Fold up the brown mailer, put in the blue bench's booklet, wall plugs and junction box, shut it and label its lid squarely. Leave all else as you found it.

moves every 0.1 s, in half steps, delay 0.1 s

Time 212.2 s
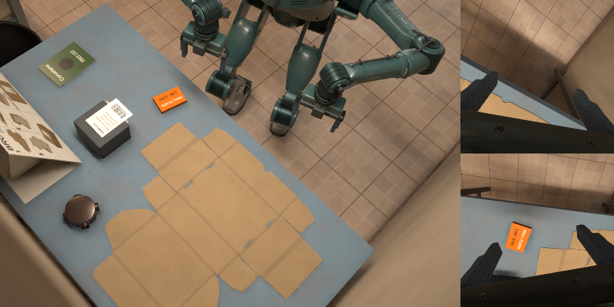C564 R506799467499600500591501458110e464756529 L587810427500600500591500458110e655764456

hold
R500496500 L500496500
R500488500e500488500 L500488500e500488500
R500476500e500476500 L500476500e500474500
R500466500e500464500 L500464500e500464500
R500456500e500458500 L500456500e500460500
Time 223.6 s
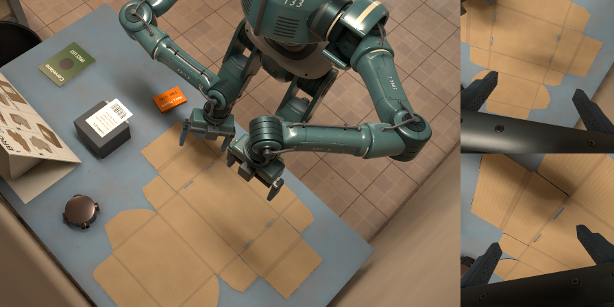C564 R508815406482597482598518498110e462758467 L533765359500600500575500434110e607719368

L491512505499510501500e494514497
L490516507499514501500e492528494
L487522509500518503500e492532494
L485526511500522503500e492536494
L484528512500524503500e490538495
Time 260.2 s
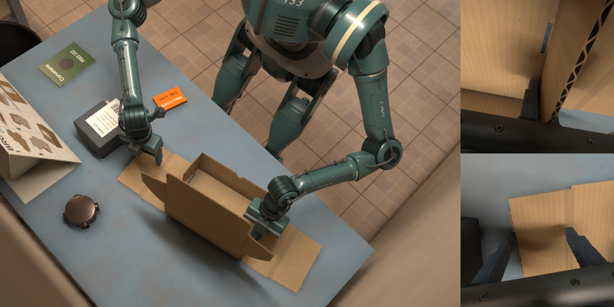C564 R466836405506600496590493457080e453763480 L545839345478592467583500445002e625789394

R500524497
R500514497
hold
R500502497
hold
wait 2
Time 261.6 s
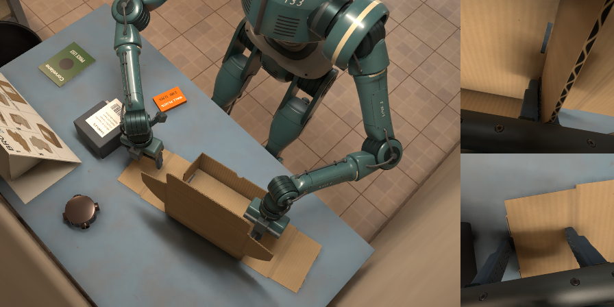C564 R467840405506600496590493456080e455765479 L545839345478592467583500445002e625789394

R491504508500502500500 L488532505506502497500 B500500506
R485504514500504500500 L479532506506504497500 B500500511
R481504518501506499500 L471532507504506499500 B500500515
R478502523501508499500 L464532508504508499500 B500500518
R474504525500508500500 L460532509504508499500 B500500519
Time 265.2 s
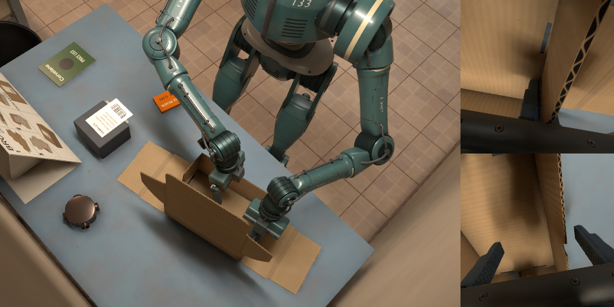C564 R527826380514599491552500585104e478760447 L544839345478592467583500444002e621793399

R486536480
R486536480
R488536479
R489550481
R491562487
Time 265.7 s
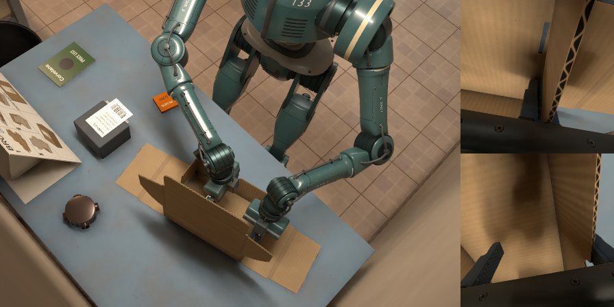C564 R525835376515599491552500585105e483764446 L545839344479592467583499444002e621792399

R493544490 L500532507
R494530495
hold
hold
R493528497505500497500 L496522505504490499500
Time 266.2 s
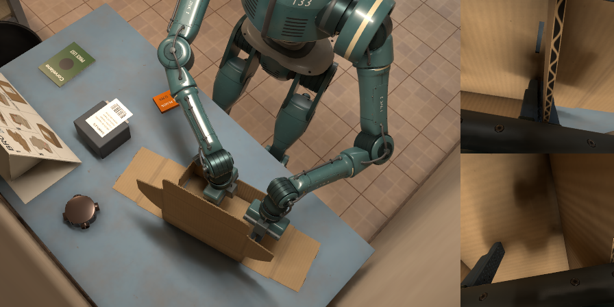C564 R524840374513598489552503585102e487766446 L545839344479592467583499445002e621792399

L492516503506482501500
L496522501506486501500
R493522497 L497532500
R487494499507494495500 L500534500
R484458501507488495500e474474498
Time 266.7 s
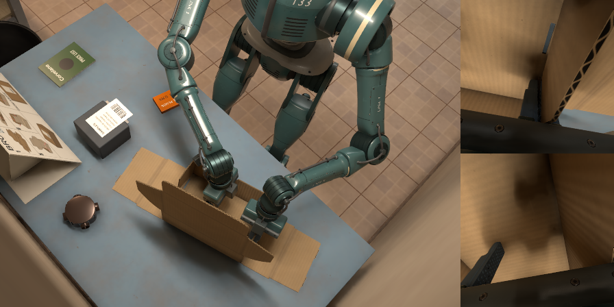C564 R524840374513598488552503585103e487766446 L544839345482592466588499452002e619793399

R491412504e454452498
R501382512502502499476e448442500 L505534504503500498500
R489378522504526499500e441442510
R465388534509550499500e433444520
R431422551512562499500
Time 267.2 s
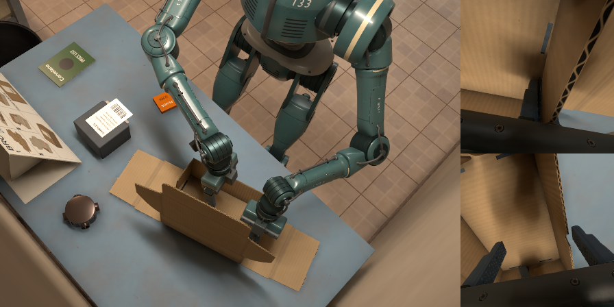C564 R521817377514599490554500584092e475755446 L544839344481592466588500452002e619794399

R403458561510564500500
R386502550510564500500
R379536536510566500500
R375558527512566499500e455520554
R377562523510564500500e464518550
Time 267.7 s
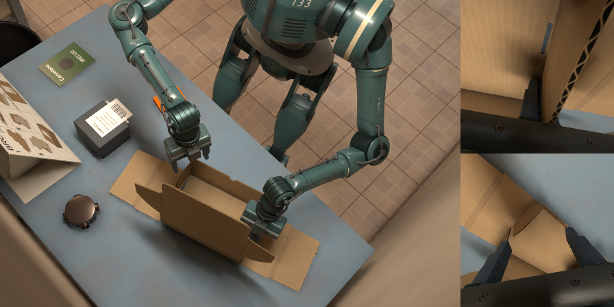C564 R496809390510599492591495540080e455752461 L544839344481592466588500452002e619794399

R377564523510564500500e471518545
R383568521510564500500
R399582517510564500500
R426592513508558501500
R459578507507538503500
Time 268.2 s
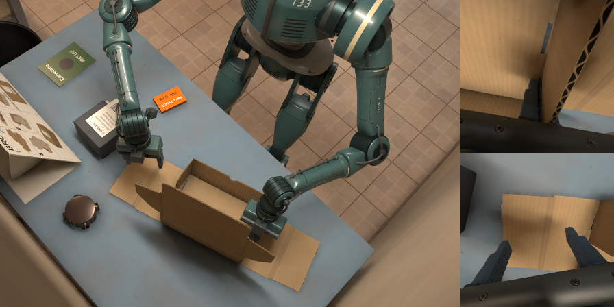C564 R465827395507600496598492481080e449758471 L544839344481592466588500452002e619794399

R486554500
R499534496
R500526497
hold
hold
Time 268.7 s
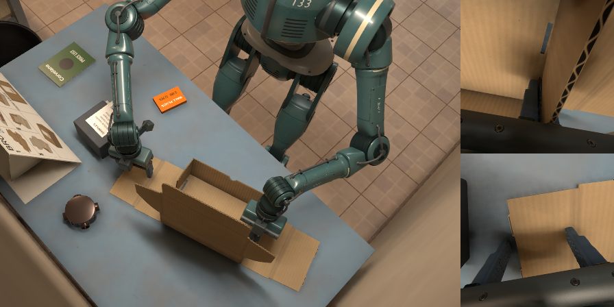C564 R460840397506600497593493465080e452764470 L544839344481592466588500452002e619794399

R500498497 L504528502500496500508
R499490496 L502522499497494502500
R493486483499496498500 L499520491492494506500
R488492472499492498500 L493520483486496508500
R490500475 L491522477482496510500
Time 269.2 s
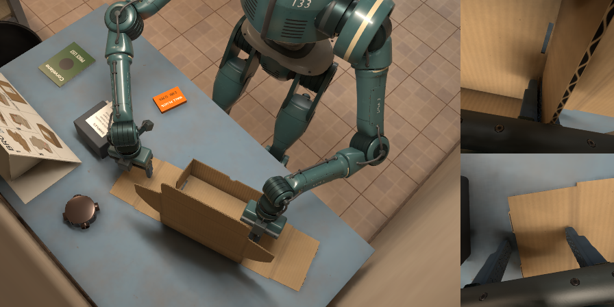C564 R459839395506600497594494466080e452763469 L543839344481592465589500454003e619794399

R496504488 L490522475482498510500
R499506496 L492522479484498509500
R499508498 L492522481486498508500
R499514498 L496526488491498504500
R500518500 L500528493
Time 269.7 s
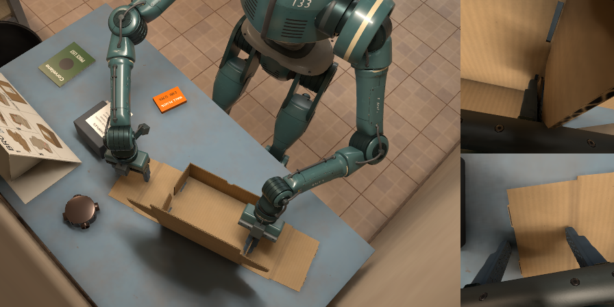C564 R458839392506600497595493468080e455764467 L541839339477586454589500455003e619795401

R502514499 L500528497
hold
hold
R505464494500500500460e487476502 L503526500498498501490
R512420486497502502460e475456506
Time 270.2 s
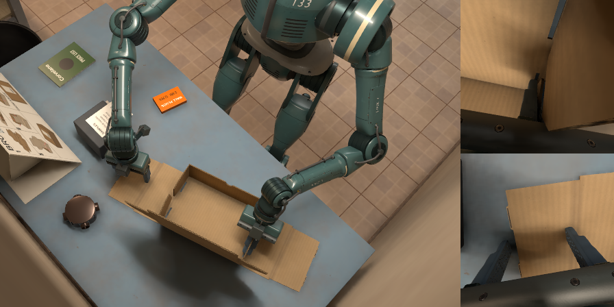C564 R458840393505600497595494468080e455764466 L540839338476585452589500455003e618795401

R523400469490506507460e478450503
R538414454484510511465
R552430432480510514500
R563450419480510514500
R567470418480510514500
